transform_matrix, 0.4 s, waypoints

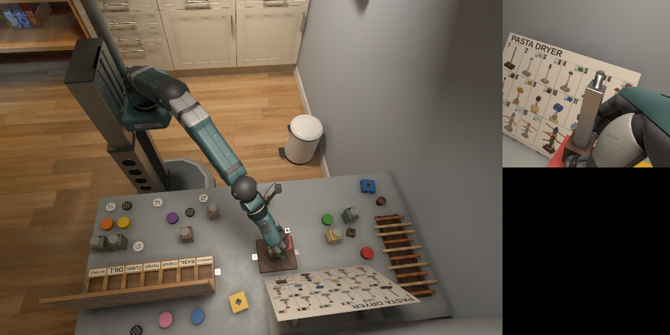R 530 -656 232, 49 -3 -87, 2 -100 5, 25, tips 15 25 125, 21 66 125, 4 65 126. Base. Camera 364 -888 1115, 9 50 -86, 99 -13 3
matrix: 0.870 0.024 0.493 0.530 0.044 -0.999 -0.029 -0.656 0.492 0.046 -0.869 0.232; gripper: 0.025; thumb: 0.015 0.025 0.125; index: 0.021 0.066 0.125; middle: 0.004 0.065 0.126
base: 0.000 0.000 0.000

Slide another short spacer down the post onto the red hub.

matrix: 0.870 0.020 0.492 0.530 0.041 -0.999 -0.032 -0.657 0.491 0.048 -0.870 0.225; gripper: 0.011; thumb: 0.016 0.039 0.121; index: 0.020 0.058 0.123; middle: 0.004 0.062 0.124
base: 0.001 0.000 0.000
